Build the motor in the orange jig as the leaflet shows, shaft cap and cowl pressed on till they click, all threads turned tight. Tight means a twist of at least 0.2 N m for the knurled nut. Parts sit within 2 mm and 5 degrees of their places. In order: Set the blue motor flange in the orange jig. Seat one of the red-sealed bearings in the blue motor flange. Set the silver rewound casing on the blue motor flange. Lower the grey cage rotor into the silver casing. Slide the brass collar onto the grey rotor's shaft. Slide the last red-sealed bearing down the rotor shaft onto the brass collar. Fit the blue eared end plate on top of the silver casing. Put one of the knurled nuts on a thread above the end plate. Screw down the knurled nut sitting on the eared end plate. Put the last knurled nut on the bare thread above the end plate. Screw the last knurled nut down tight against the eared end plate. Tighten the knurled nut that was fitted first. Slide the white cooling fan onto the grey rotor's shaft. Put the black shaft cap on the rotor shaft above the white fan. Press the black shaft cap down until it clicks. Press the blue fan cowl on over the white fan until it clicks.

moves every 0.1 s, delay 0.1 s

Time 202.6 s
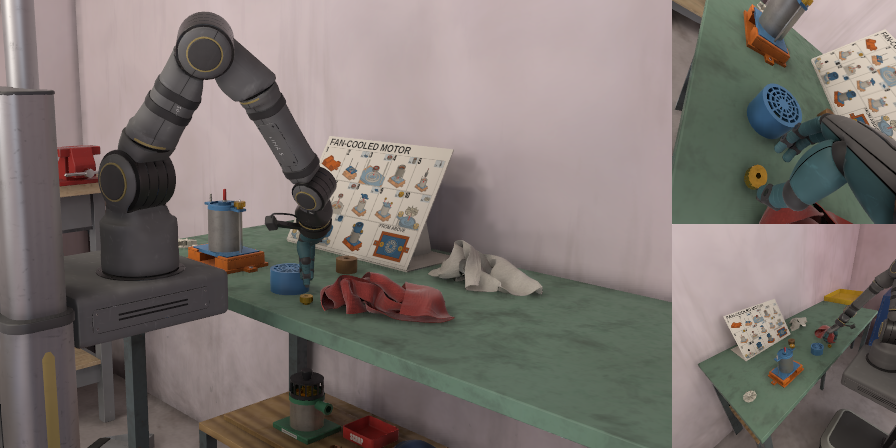C512 R486599627499600499500501600038t512514605i520565606m505564605e448492576

R499518500
R500519500
R500517500
R500514500
hold
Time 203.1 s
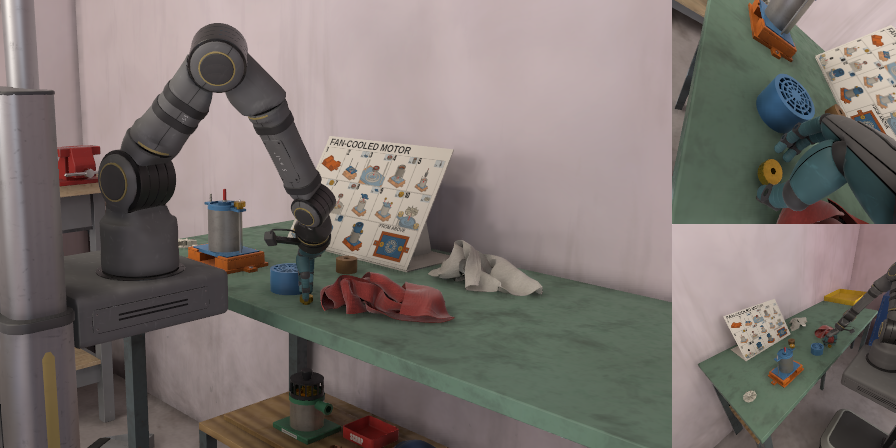C512 R486607627499600500500500600038t512514605i520565606m505564605e453496572

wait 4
R500500501
hold
R500501502
hold
hold
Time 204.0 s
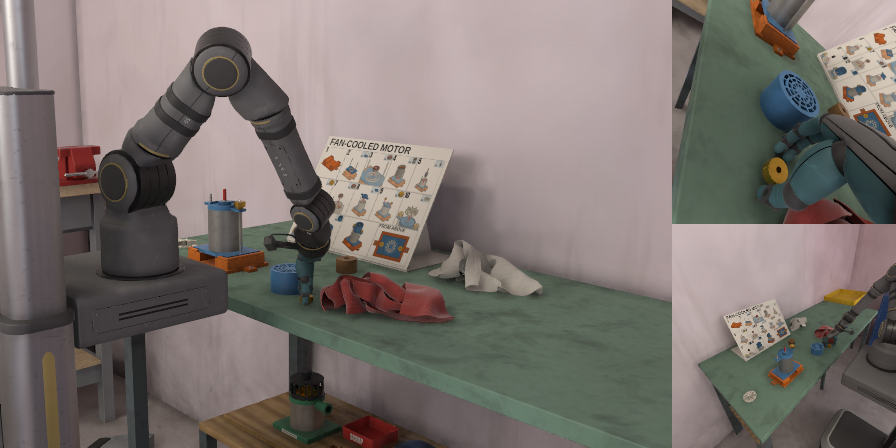C512 R485608627499600500500500600038t512514605i520565606m505564605e455498572

hold
Rt500505500i500496500m500497500
Rt500507500i500494500m500495500
Ri500494500m500495500
Rt500505500i500494500m500495500
Rt500505500i500494500m500495500
Rt500505500i500493500m500495500
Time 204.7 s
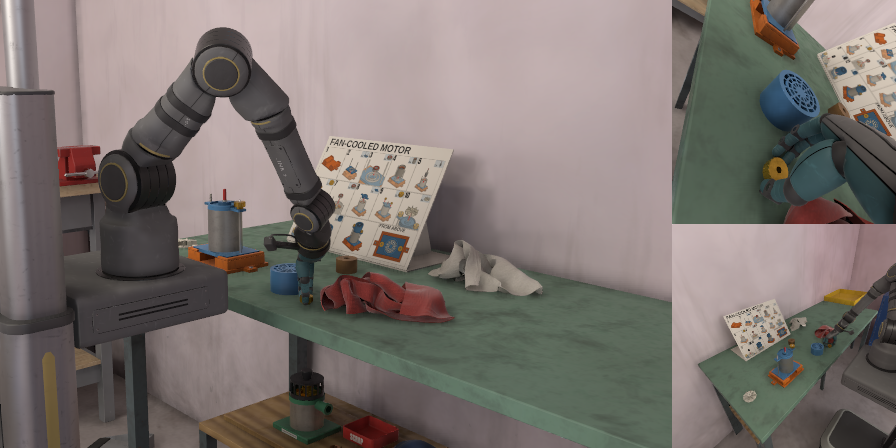C512 R485608627499600500500500600025t512521605i520558606m505559605e455498572

Rt500502500i500493500m500495500
Rt500503499i499497499m500498499
Rt501510497i499497498m500497498
Rt502516496i499496498m500496498
Rt501514496
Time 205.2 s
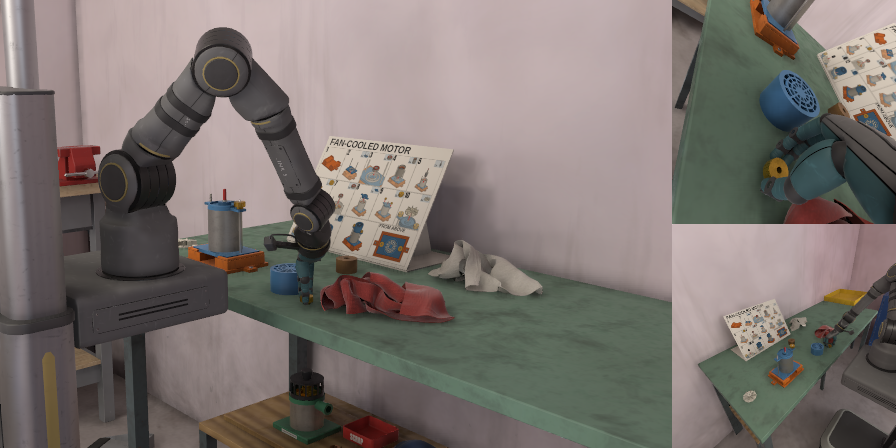C512 R485608627499600500500500600019t512523605i520553606m505555605e455498572

Rt501510498
Rt501509498
hold
Rt501509497
hold
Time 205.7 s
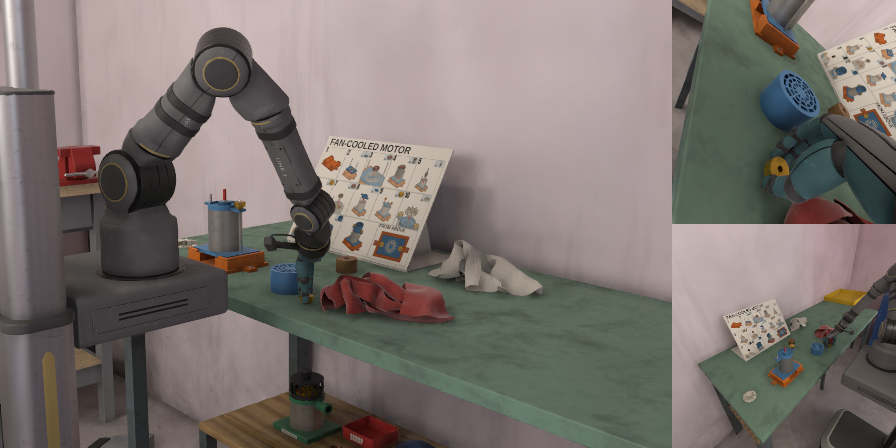C512 R485608627499600500500500600018t513524605i521554605m505556605e455498572

hold
R500489500
R500476502
R500461510500501499500
R498452521500502500500
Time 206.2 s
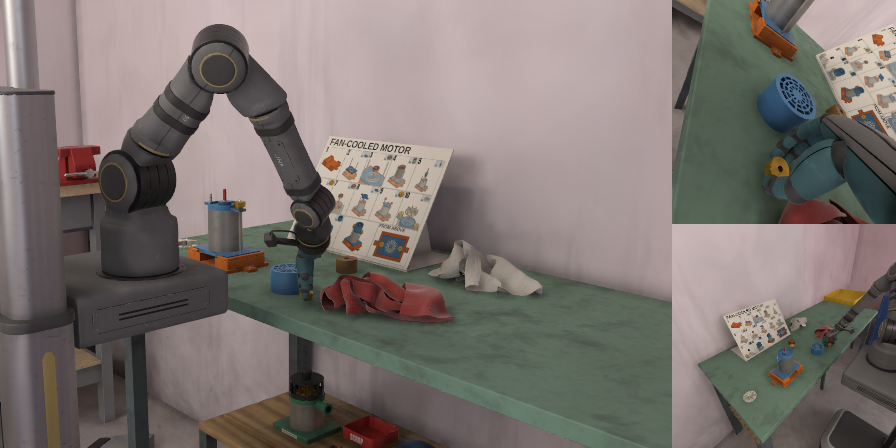C512 R485605627499600500500500600018t513524604i521554605m505556605e452496573

R496454537500504500500
R494462550500505500500t501511497i499494498m500494497
R494471560501506500500t501512496m500493497
R493475564501506500500t501513496
R492477565501507500500
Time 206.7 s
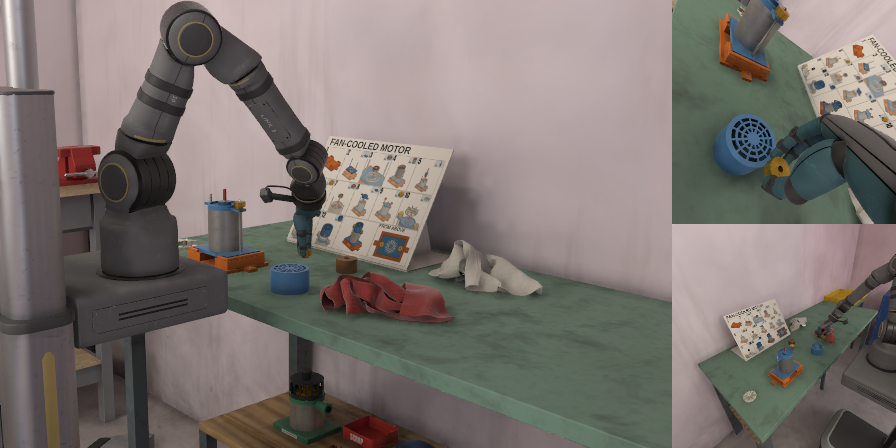C512 R484588643500600499505501600017t513524604i521553605m506556605e441486584

R489477564501507500500
R485477563501507500500
R481477561501507500500
R476476560501507500500
R471476558501507500500
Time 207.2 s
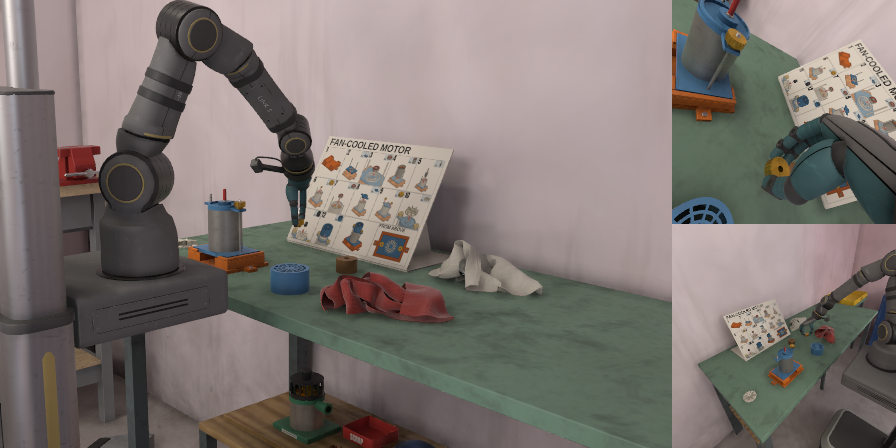C512 R479578670499600500515500599017t513524604i521553605m506556605e438485595

R465475554500508500500
R460476550500508500500
R455476546501508500500
R450476542501507500500t501509498i499496499m499495499
R446477537501507500500
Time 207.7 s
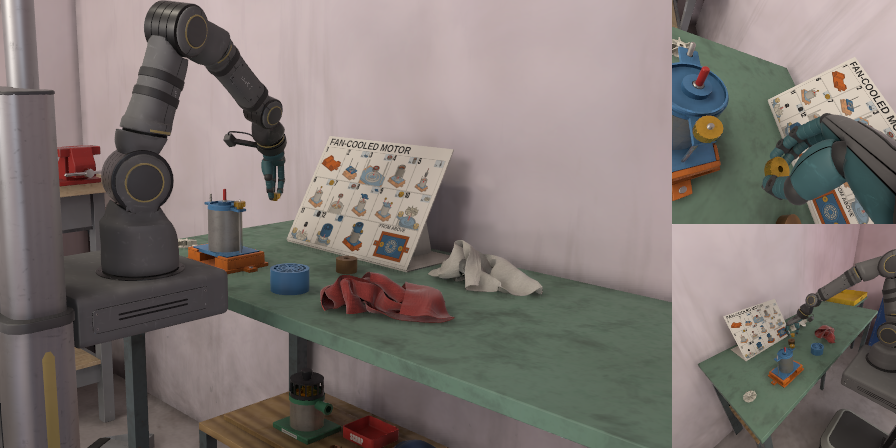C512 R464568693500600500526501597017t513524604i521553605m506556605e431484605

R444477534501507500500
R443478532501507500500m500495498
R444482531501507500500
R449497528501507500500t501511497i499495499m500494498
R456514524501506500500t501513496i499494498
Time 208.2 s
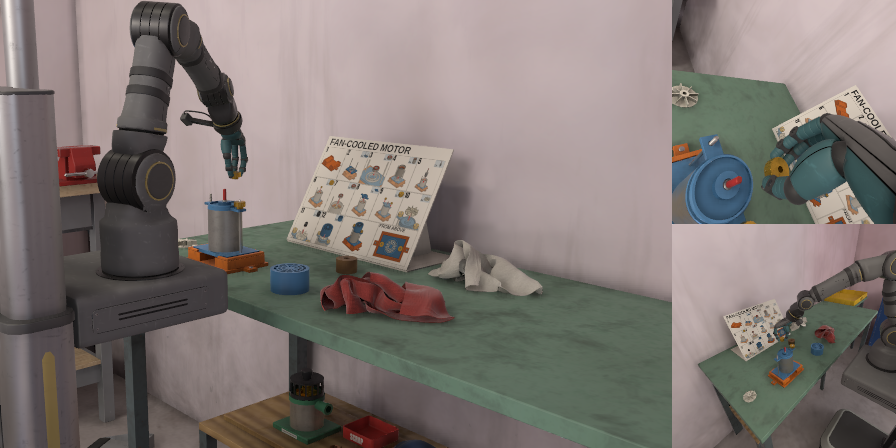C512 R440559709500600500535500594018t513524604i521553605m505556605e423484610

R471525516m500493497
R485526508
R496518502t500511497i499495499m500494498
R500509500t500509498i499497499m500495498
hold
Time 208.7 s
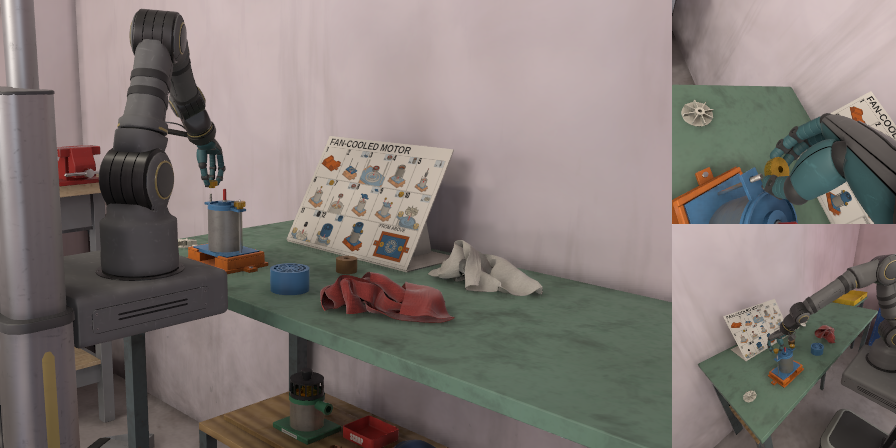C512 R428567716500600501540499592017t513524604i521553605m505555605e421487618

Ri499496499
hold
hold
hold
hold
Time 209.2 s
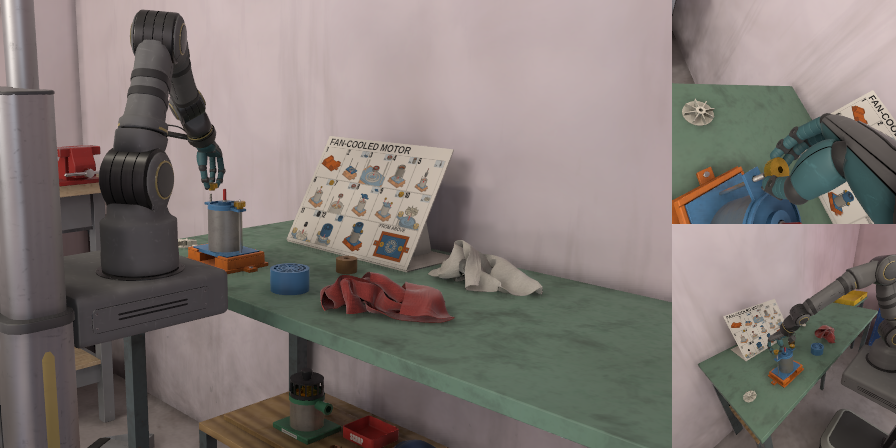C512 R428567716500600501540499592018t512524604i520553605m505556605e421487619

R502499499
hold
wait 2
R499501499498500501500
R497503498497500501500
R498505499
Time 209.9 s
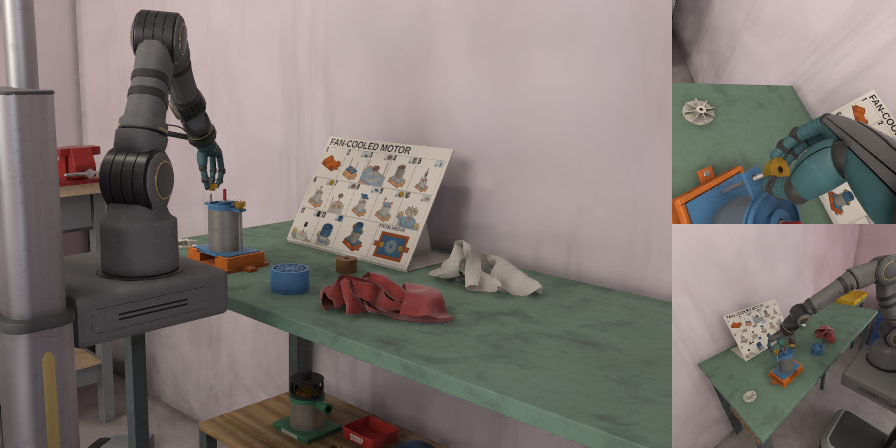C512 R428568715499600500540500592018t512524604i520553605m505556605e421487619

R499506499
R501506499
R501506499
hold
hold
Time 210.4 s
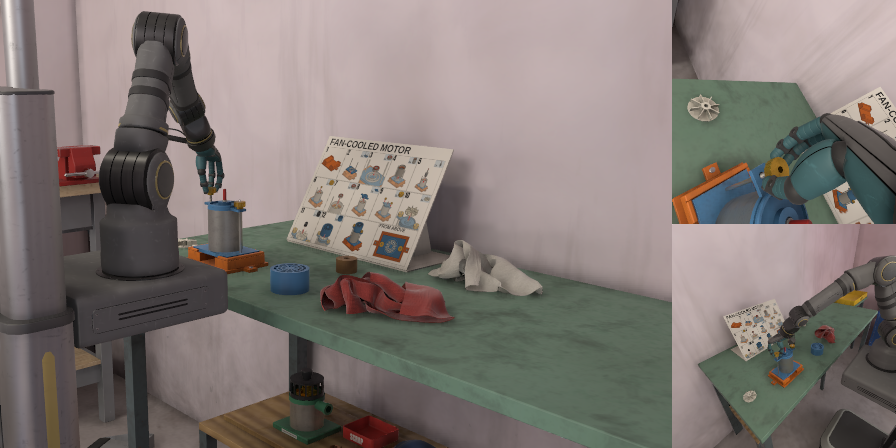C512 R427570715499600498540502592018t512524604i520553605m505556605e421488620

hold
hold
R501501499499480501500t501511497
R500503499499460501500i499495499
R502504499499446500500m500494498
R501502500501441500500t501512496i499494498m500492497e570524500
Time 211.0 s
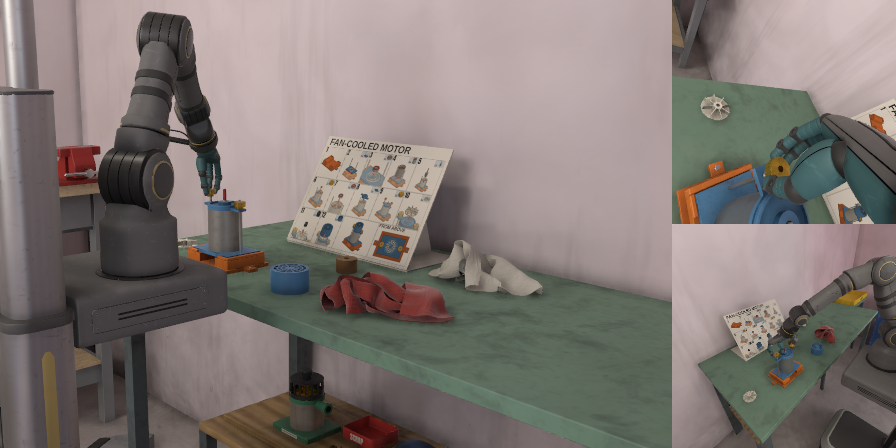C512 R427571715499600497522503597018t512525604i521553605m505556605e425488620

R501500500501440501500t502513496i498493498
R502497500502439502500t502515496i498492498m499491497
R502498501502439502500t502516495i499494498
R502500501501439502500t502514496m500493498
R501502500500439501500t502516495m500493497
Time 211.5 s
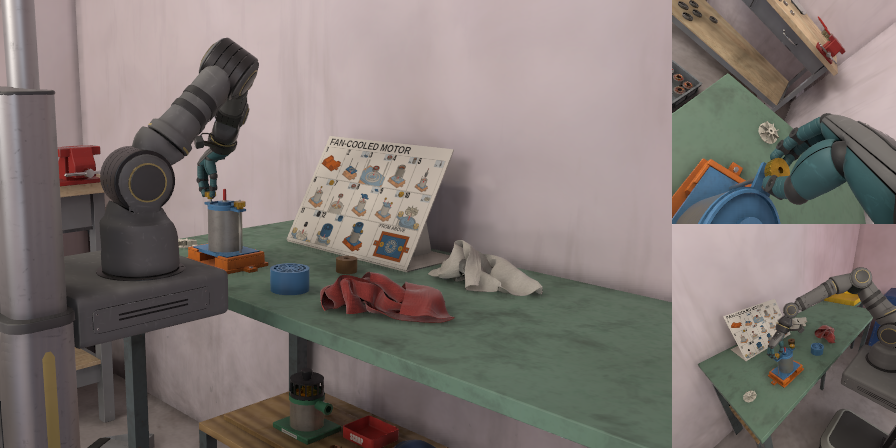C512 R427572715502600497439503579017t512524604i520552605m505555605e453503622

R501503500500439501500
R500504500500439500500t500517495
R500505500500443500500
R499504499499459500500
R499503499499479499500
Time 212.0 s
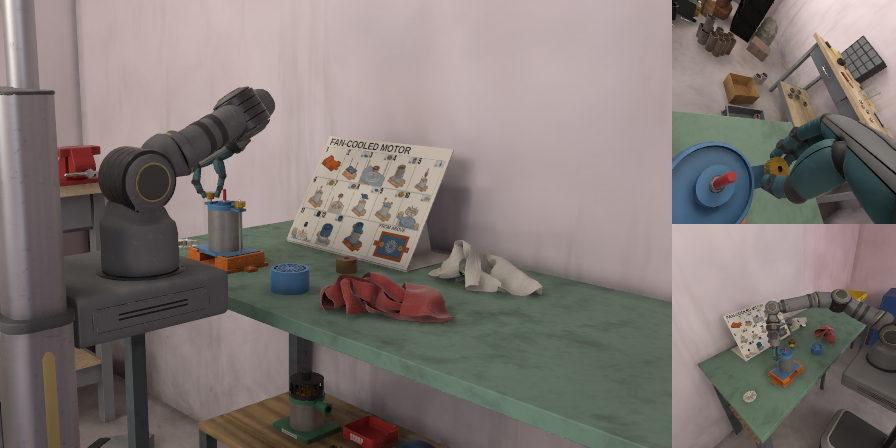C512 R428573715502600500400502502017t514524604i521553605m505555605e453524639

R498500500500498499500
R498500500500512499500t498516495
R498500501500531499500
R498500501500547499500
R499500501500559499500
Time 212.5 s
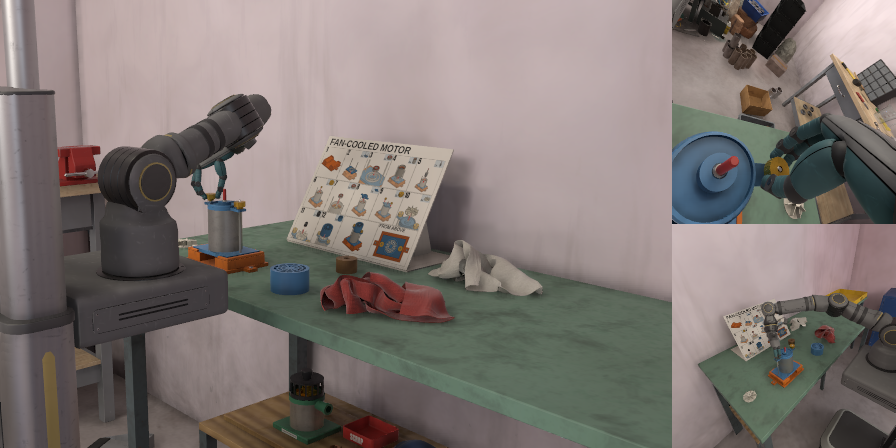C512 R428573715502600500400502498017t514524605i521553605m505555604e453525640

R499500500500564500500e510453454
R499500500500565500500
R499501500500565500500
R499502500500565500500
R500502500501565500500
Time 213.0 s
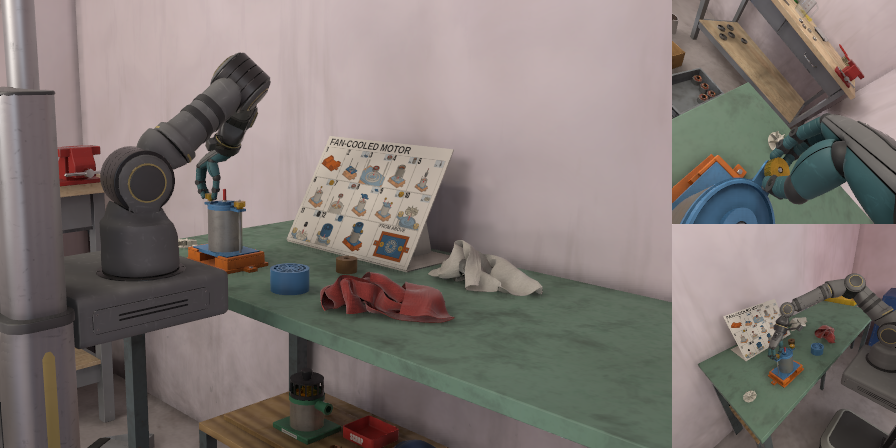C512 R427574715502600497437503577017t512524605i520552605m505555604e454505623

R501501500501562500500
R502500500501559500500
R503499500501559500500
R503498499501560499500
R503498499501562498500
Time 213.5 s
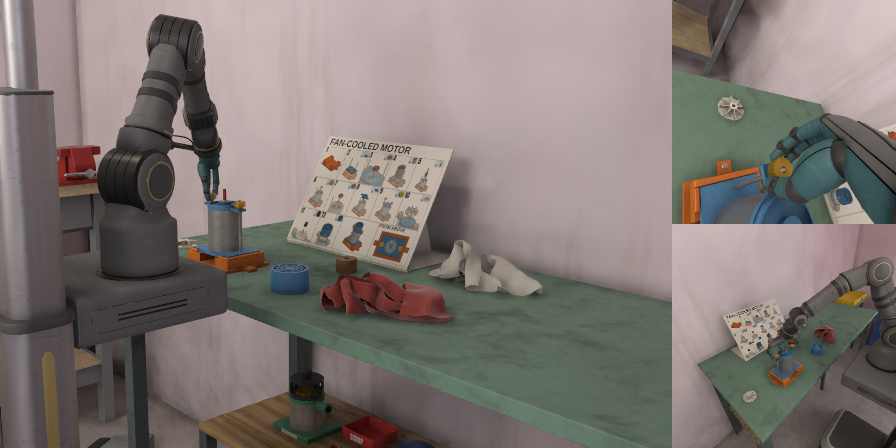C512 R427574715498600496522504598016t510525604i520551605m505557604e425489621

R503498499501564498500t504514495m500490497
R503498499501565498500
R503499498500565498500
R502499498500565498500
R501499497499565498500
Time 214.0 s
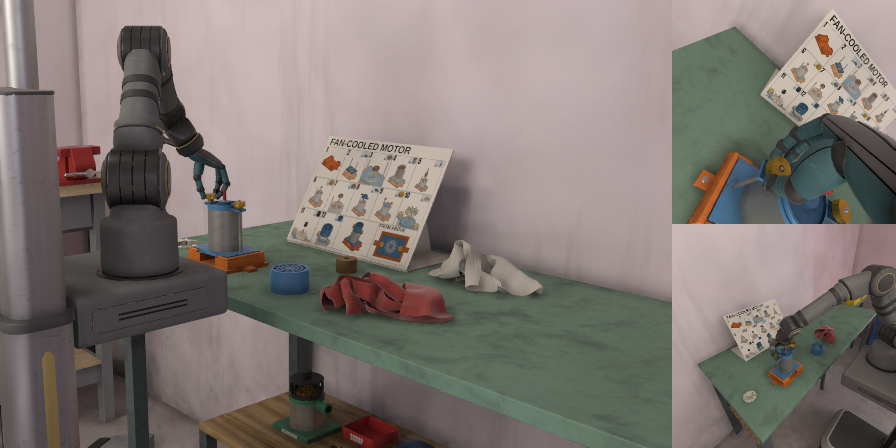C512 R427574716496600500591503541016t513526604i521553605m506556605e411494631

R501499497499565499500
R500499497499565499500
R499499496499551500500
R499499496499530500500
Rt499515496i498493498m500492498
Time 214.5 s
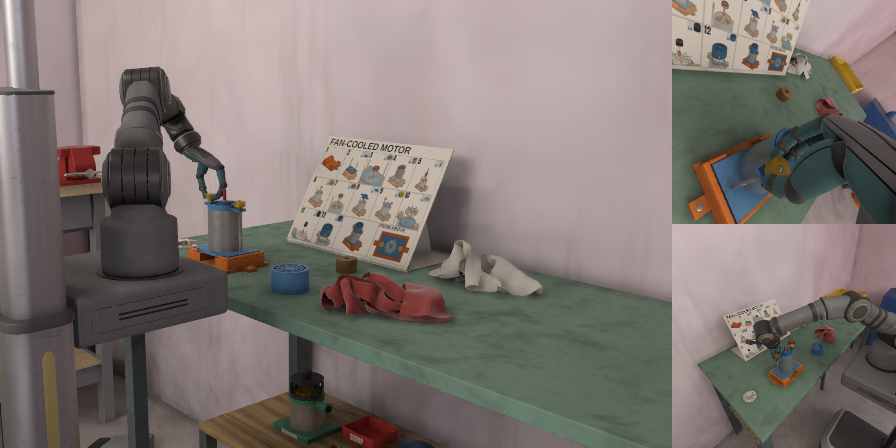C512 R428574716498600502587502451017t514525604i521553605m505556605e408514648

hold
hold
hold
R499498497500497500500t498511496i499495498m499495498
R499497497500491500500t499503499i500499499m500498499
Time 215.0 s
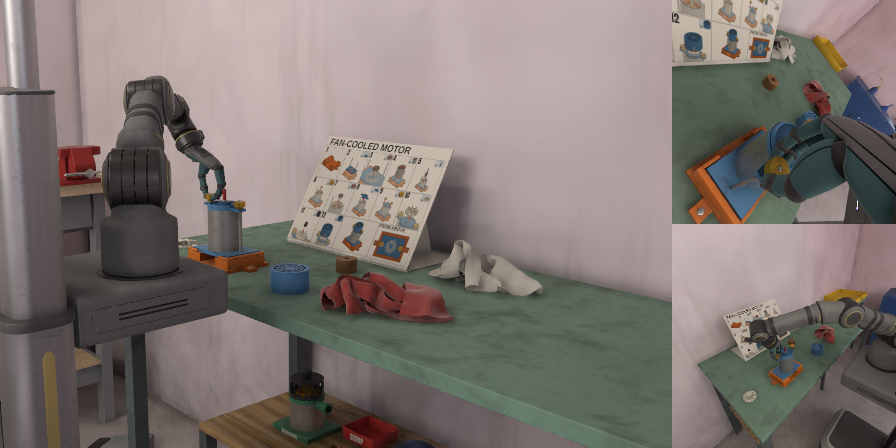C512 R428574716498600502582502442017t514525605i521553605m506555605e409518650

R499496498500472500500t500499500i500501500m500501500
R500497498500452500500t500499500i500501500m500502500e500453469
R500497498500438500500t499498500i500502500m500502500
R500498499499432500500t499498500i500502500m500502500
R500499499499431499500t499497500i500504500m500503500
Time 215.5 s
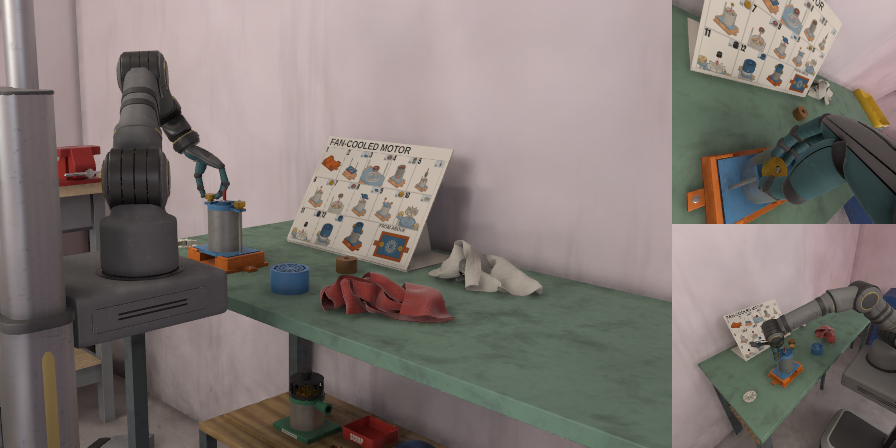C512 R428573715497600501600503494022t515522605i521556605m506558605e409504641

R500499499500431500500t499497500m500501500
R500499499500431500500
R500500499500432501500t499499500i499501500
R500500499500435501500
R501500500501439501500t499500500m500501500
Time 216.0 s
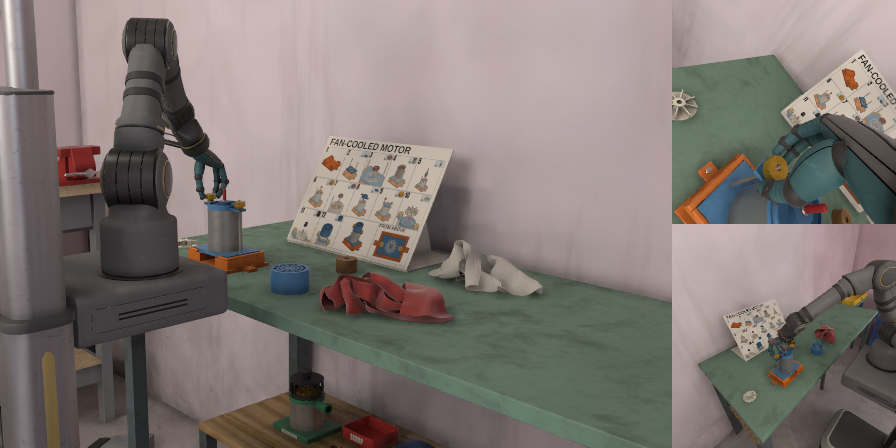C512 R428573715498600497557504582028t514519605i520559605m506559605e416490625

R502499501501441501500
R502499501501442501500
R502497501501440501500
R502495502501437502500e578541505
R503494502501434503500e571554513
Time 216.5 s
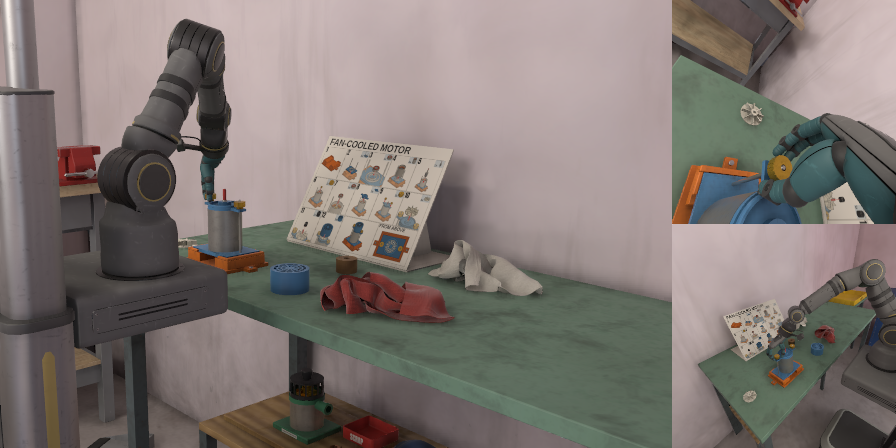C512 R427574715503600496473505596028t514519605i520559605m506560605e437492621

R504495502501432503500
R504497500501432503500
R504499500500431502500
R503501499499440502500
R501502498499461501500
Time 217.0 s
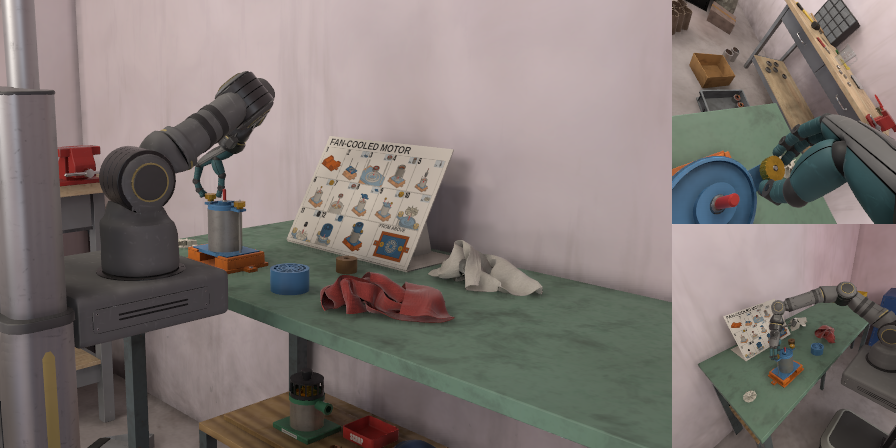C512 R428573716503600500404503529028t513519605i520559605m506560605e457515631

hold
R500499498500494500500
R501499499
hold
hold
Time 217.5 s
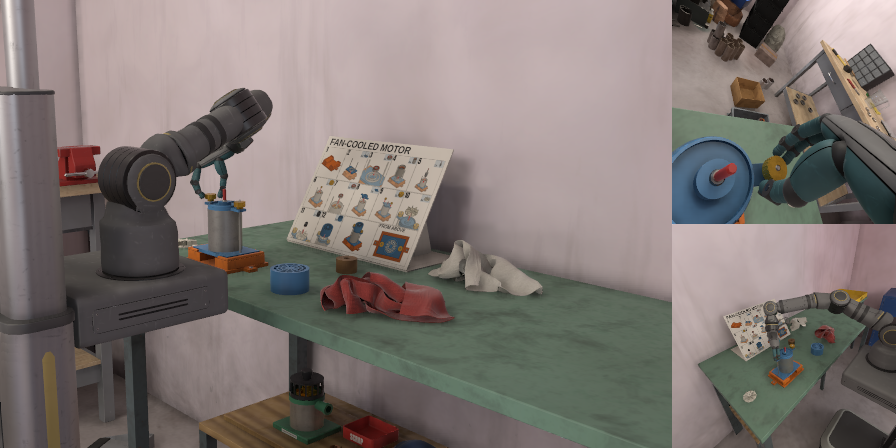C512 R428573715502600500400502504028t513519605i520559605m506560605e453523639

R501499499500502500500t499503500i500499500m500499500
R500499499500505500500t499506500i500495500m500495500
R500499499500508500500
R500500499500513500500t500505500i500495500m500495500
R501499500500528500500t501503499i500499500m500499500
R501499500500545500500t501509497i499497499m499497499
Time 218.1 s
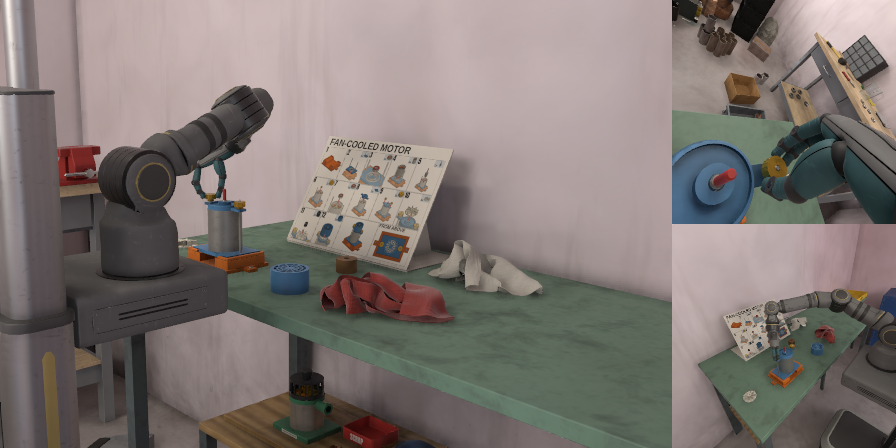C512 R428573715502600499401502512021t512523605i520556606m506556605e454521637

R501499499500557500500t502515495i499494498m499494497
R500499499501562500500t502516495i499492497m500493497
R500500499501563500500t503514496m500495498
R500500499501563500500t503515495m500495498
R500500499501562500500i498493498
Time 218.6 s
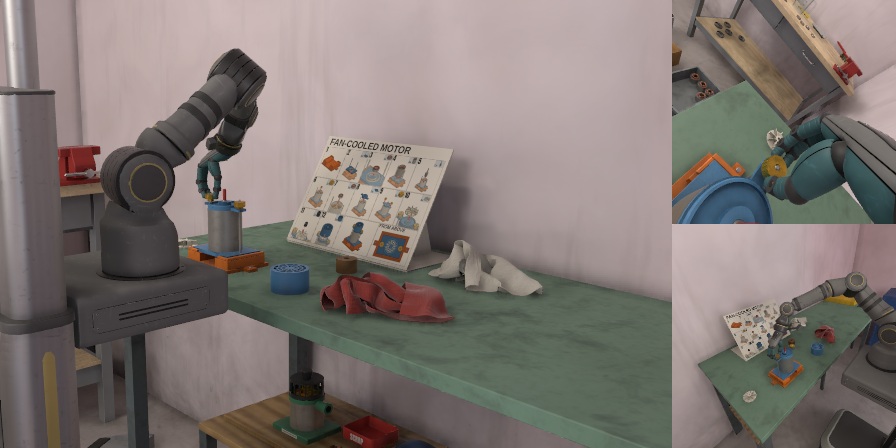C512 R428573715502600497438503578017t511525604i521555605m505555604e453503623

R501500500501560500500t504515495
R501499500501558500500
R501498500501558500500
R501498501501559500500
R501498501501561499500
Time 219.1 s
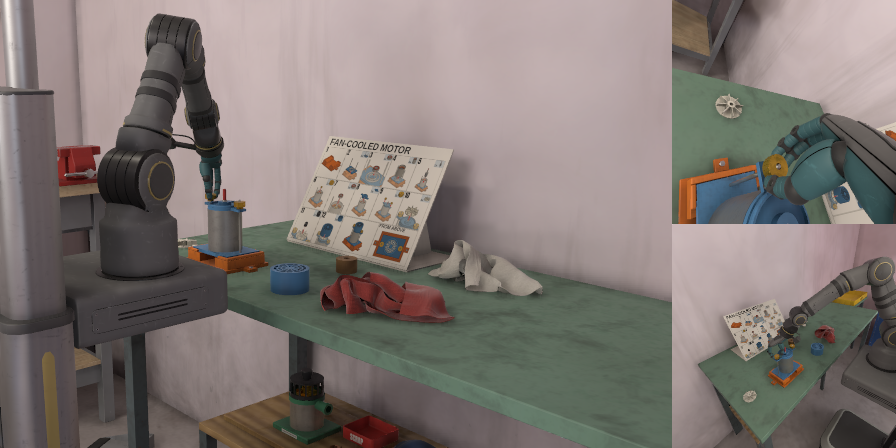C512 R428574715499600496522504598017t512525604i520556605m505555604e425489621

R501498502501563498500
R502498502501564497500
R502498501500564497500e480526534
R502498501500564498500
R502498500500564498500
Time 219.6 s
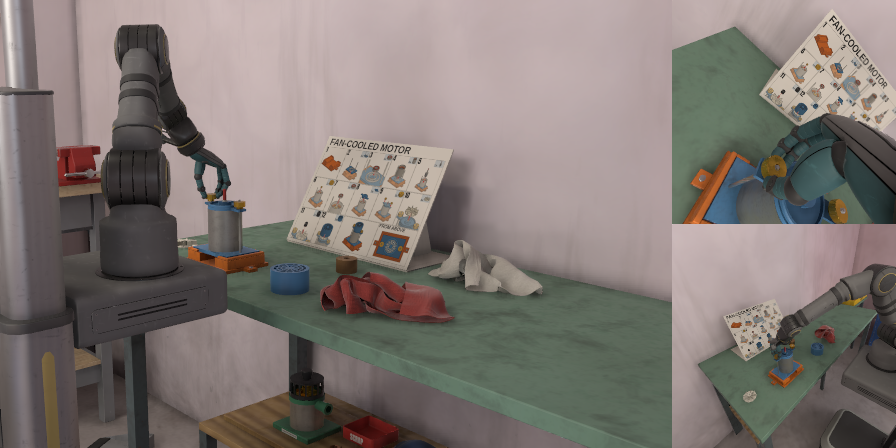C512 R428573715497600499591503542018t512524604i520555605m505554604e411494630

R501498500500564499500
R501498499499551499500
R501499499499530499500
hold
hold
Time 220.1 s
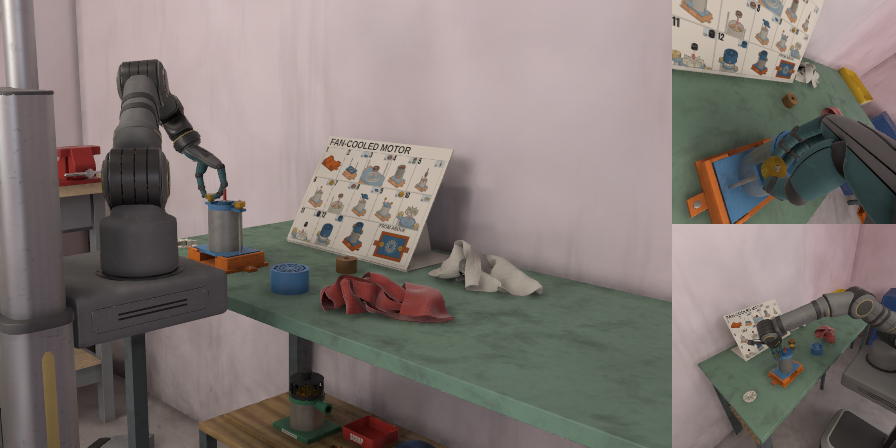C512 R428573716498600502593503464018t511524604i520555605m505554604e408509645

R501498499499501500500
hold
hold
hold
R502498499499497500500t503512497i499495499m500497499
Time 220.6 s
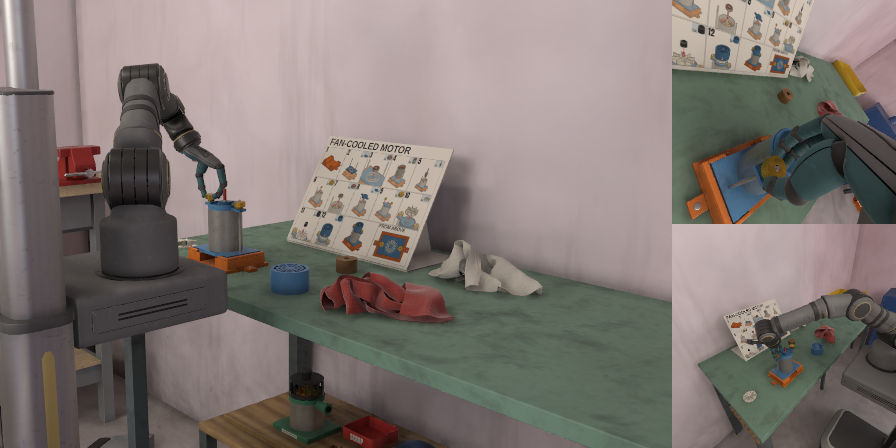C512 R428573716498600502592503460018t512524604i520555605m505554604e408511645

R502498499499491500500t501503500i500499500m500499500
R502498499500473499500t500499500i500501500m500501500
R501499500500455499500t500499500m500502500
R500499499499441500500t500500499i500503500m500503500
R500500499499436500500t500500499i500503500m500503500
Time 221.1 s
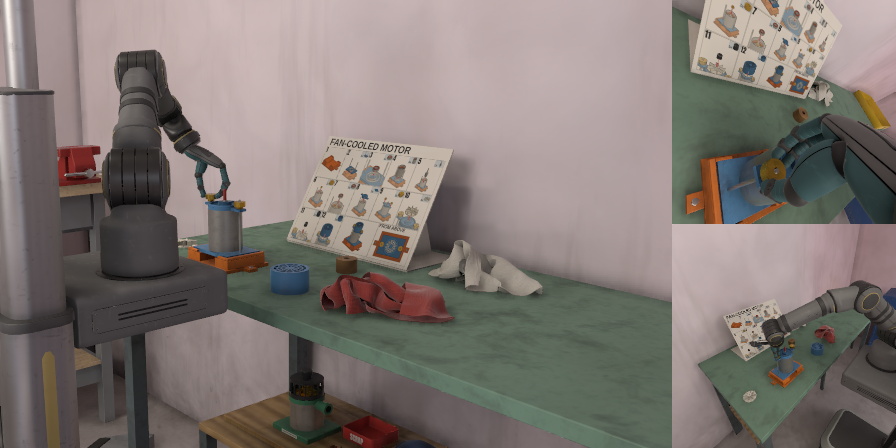C512 R429573716498600501600502493023t512520605i520556605m505555604e408504641

R500500499499434500500i500502500
R499500499500435500500
R499500499500435500500
R499500499500435500500t500499500
R500500500500437500500i500501500m500501500
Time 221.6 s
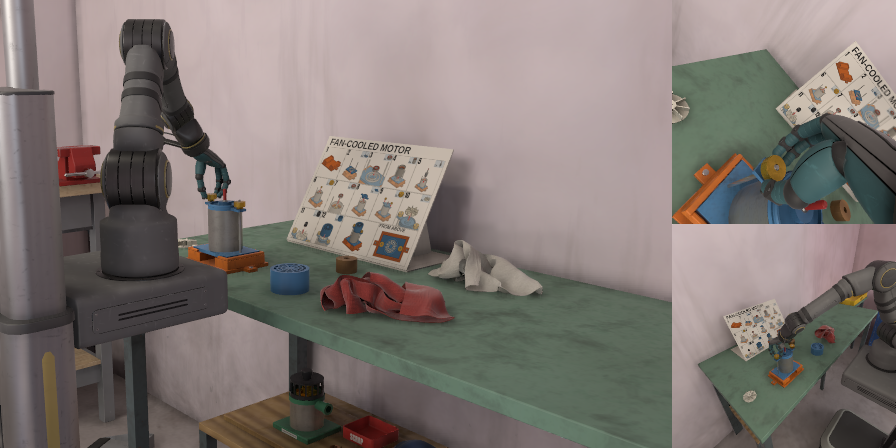C512 R428573715498600498563503578025t512520604i520558605m505558604e414491625

R501500500500440500500
R501500501501441500500
R501499501501439501500e575523499
R501496501501437502500
R502494501501435503500m500500501
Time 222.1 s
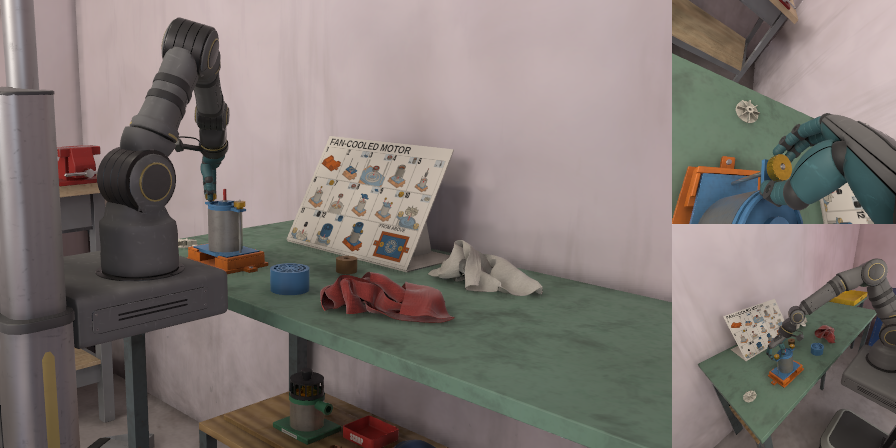C512 R428574715502600496478505598028t512519604i520559605m505559605e435491621

R502494502501435503500t500500501
R502496501501435503500
R502499500500435502500
R502500499500436502500
R502501499500451501500
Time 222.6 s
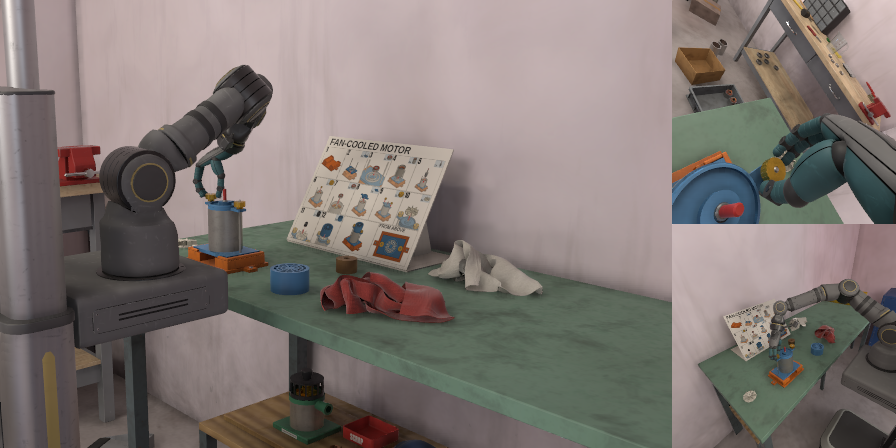C512 R428573716503600499407503538028t512519605i520559605m505559606e456513629

R501501498499471501500
hold
hold
hold
hold
hold
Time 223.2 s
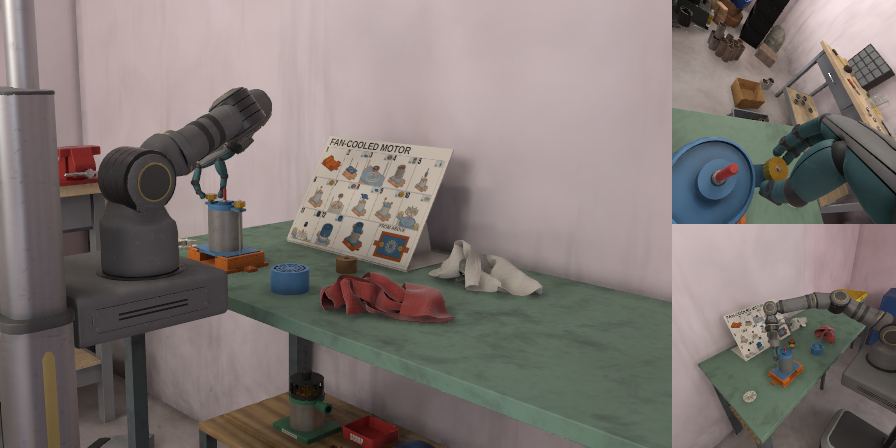C512 R428573715502600499400502504028t512519605i520559605m505559606e453523639

R500499500501502500500t500502500m500498500
R500499500501505500500t500506500i500496501m500494500
R501499500500508500500
R501499499500513500500t500506500i500495500m500494500
R501499499500528500500t501500499i500493499m500499499
R501499499500545500500t501505498i500496499m500497498
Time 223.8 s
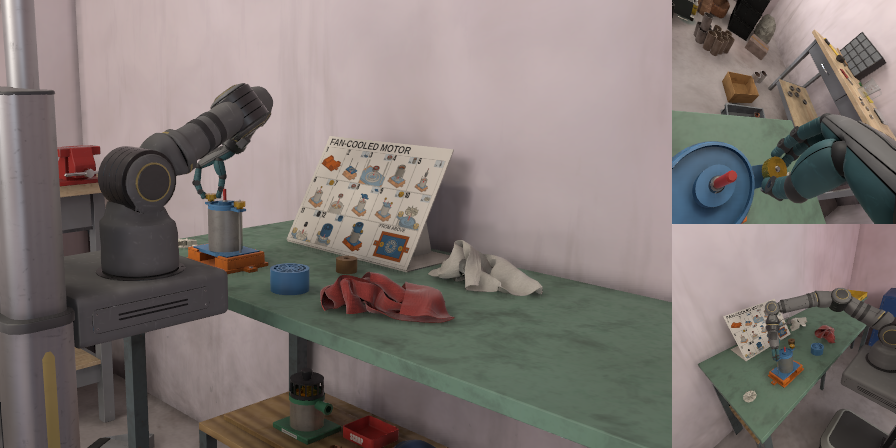C512 R428573716502600499401502515020t512522605i520555606m505555606e454521638

R501499499500557500500t502512496i499495498m500494497
R501499499501562500500t502518495i498493498m500491497
R501500499501564500500t502518495i498492498m500491497
R501500499501563500500
R501501499500562500500
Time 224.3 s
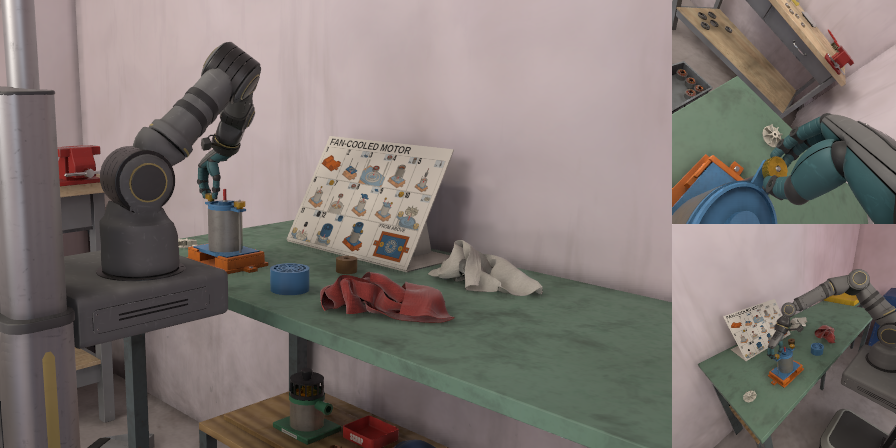C512 R428573715502600497446503584017t512524604i520554606m506555605e452503623

R501500499500560500500t503517495
R501499499501558500500m499490496
R501499499501556500500
R502498499501557499500
R502498500501560499500
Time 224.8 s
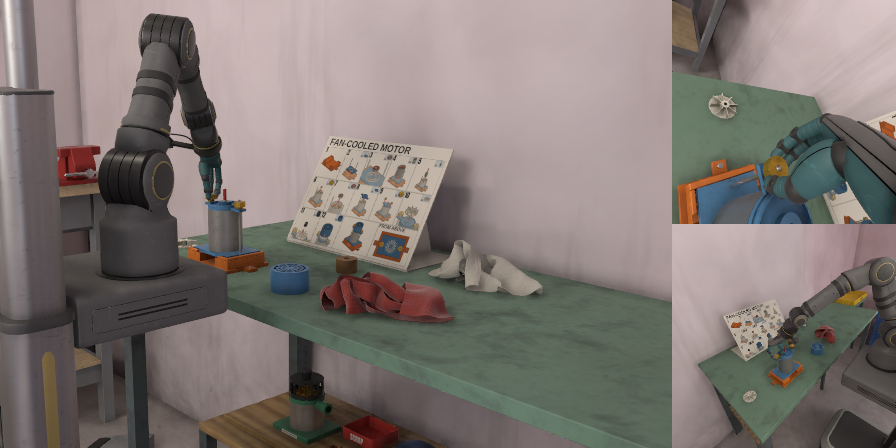C512 R428573715498600497529504596017t512525604i520554606m505555605e424489621

R502499500501563498500
R502498500501564498500
R502499499500564498500
R502499499500564498500
R502499499500564499500
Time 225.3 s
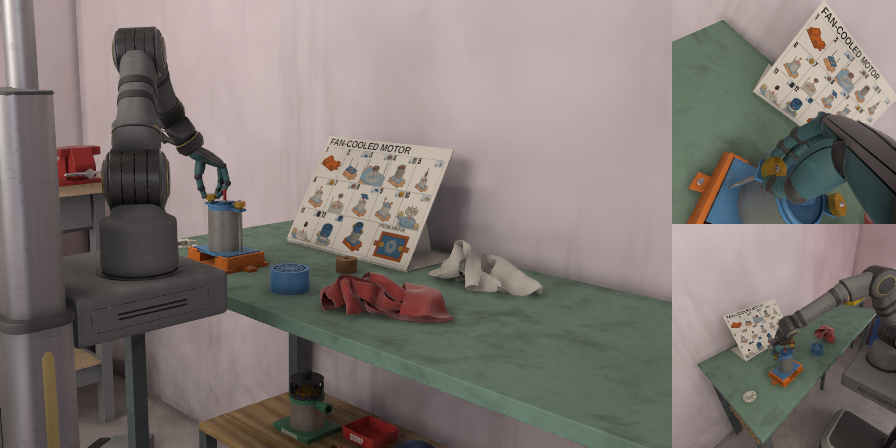C512 R428573716497600500594503534017t513524605i520554606m505554605e410494630

R501499499500564499500i499492497m500492497
R501499498500552500500
R501499498500532500500
hold
hold
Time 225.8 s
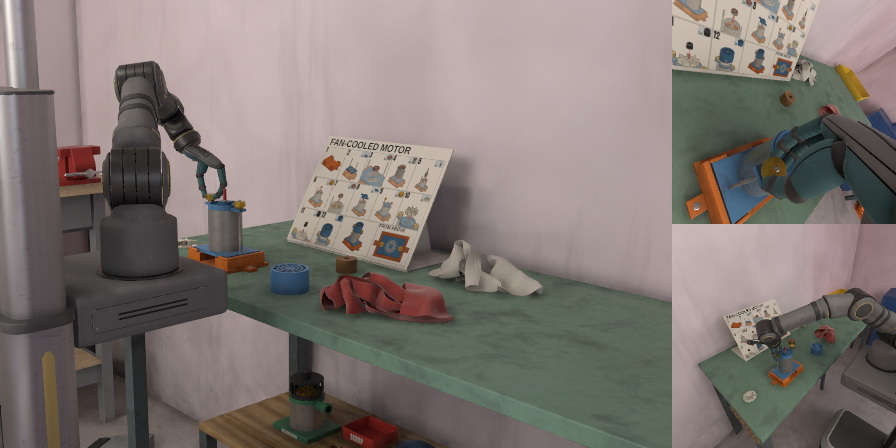C512 R428573716498600502592502462017t513524605i521553605m505554605e406510645

hold
hold
R501499499499497500500t501509498i499496499m500496499
R501499499499491500500t500501500i500500501m500499500
R501499499500473500500t500499500i500501500m500501500e503476483
R501499499500454501500t500499500i500502500m500502500
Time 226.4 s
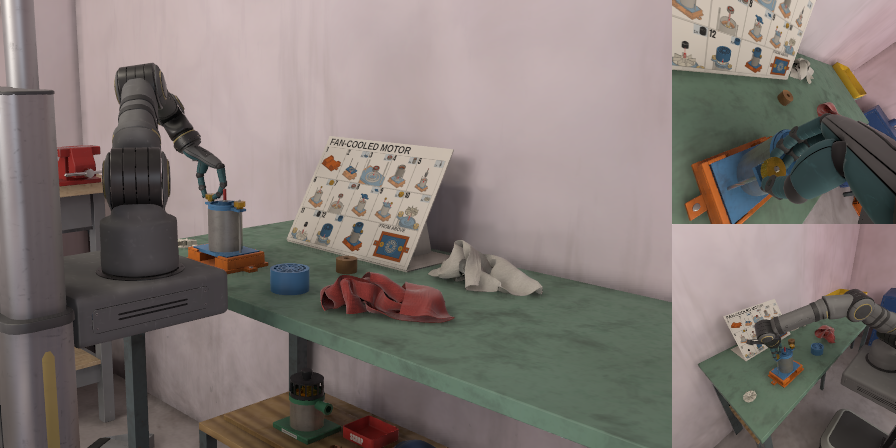C512 R428573716499600501593502463019t513523605i521554606m505554606e406510645

R501499499500441501500t500499499i500502499m500503499
R500500499500436500500t499499500i500503500m500503500
R500500499500435500500t499497499i500504500m500504500
R499500499500435500500
R500499499500435500500t499499500i499502500
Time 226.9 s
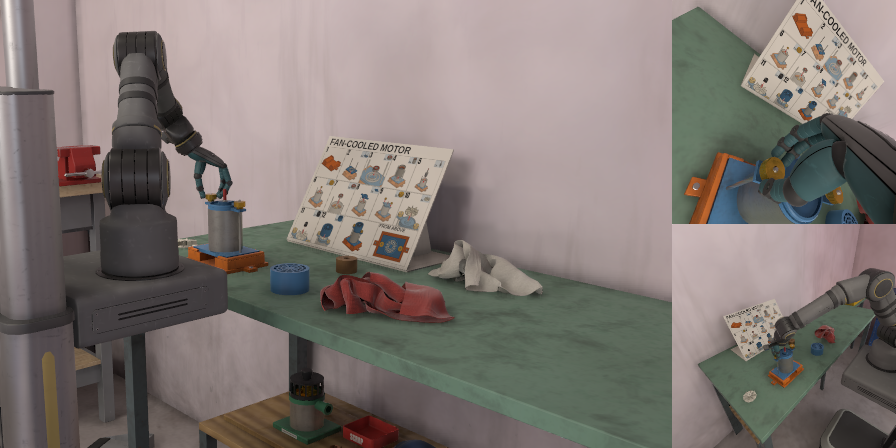C512 R428573715498600499592502540026t513519605i521558605m505558605e410494631

R500499499500436501500
R500500499500438501500t500501500
R501500500500441501500
R502499501501442501500
R502498501501441501500
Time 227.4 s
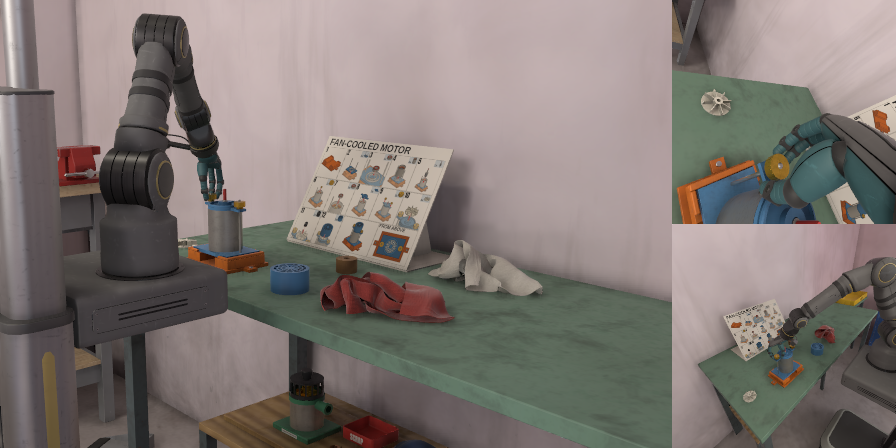C512 R428574715500600496522504597029t512519604i520560606m505560605e423489621

R502496502501439502500
R502494501501437503500
R502495501501436503500
R502496501501435503500
R502498500500435502500
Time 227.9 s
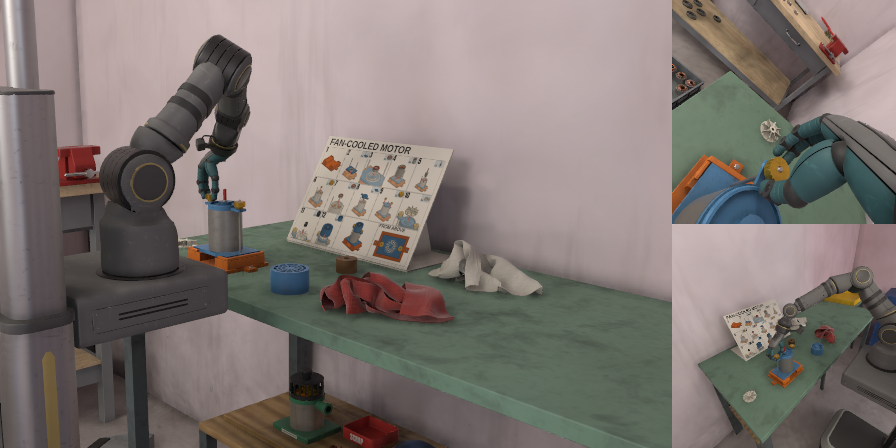C512 R428573715503600497437504578028t513519604i520560606m505560605e450502624

R502499500500436502500
R502500498500449501500
R501501498500470501500
hold
hold
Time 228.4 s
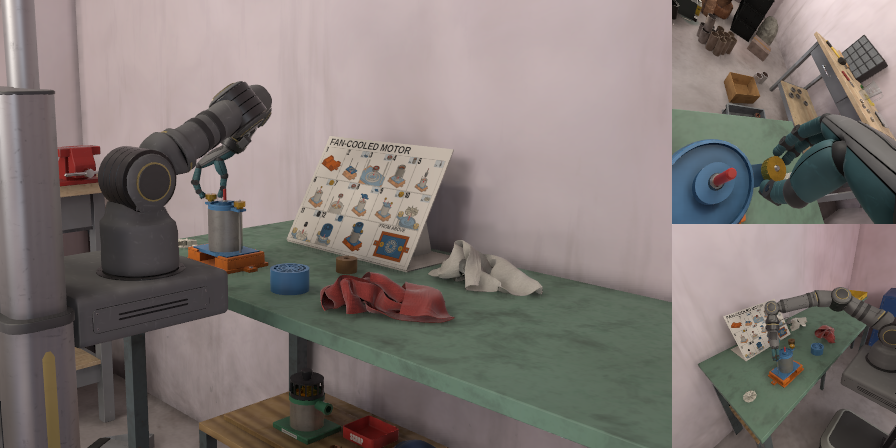C512 R428573716502600500400502507028t513519604i520560606m505560605e453521638

hold
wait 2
R501499499500502500500t500503500i500496500m500496500
R501499499500504500500t500504500i500494500m500495500
R501499499500507500500t500504500i500494500m500495500
R501499500500512500500t500504500i500494500m500495500
